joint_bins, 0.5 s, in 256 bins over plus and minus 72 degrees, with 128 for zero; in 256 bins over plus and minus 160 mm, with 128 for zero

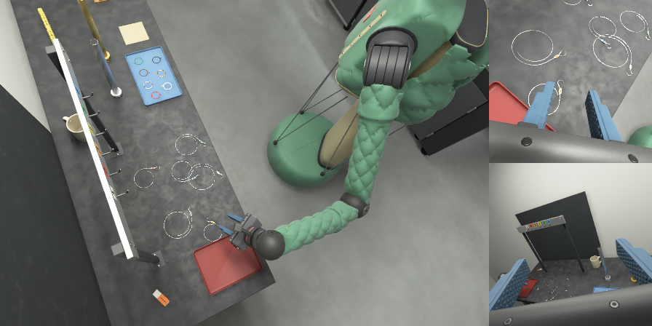R joints 63 25 -11 118 -94 73 10, 685 -105 727, 37 93 -7, 92 -37 -12, 110. L joints -25 32 66 108 -101 90 -47, 370 831 134, 69 -20 -70, -28 -96 0, 40. Torso joints 716. Camera 407 1018 1198, -2 -37 -93, -93 -33 15

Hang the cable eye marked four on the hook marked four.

128 128 128 128 128 128 128 255 130 124 122 121 124 122 120 94 129
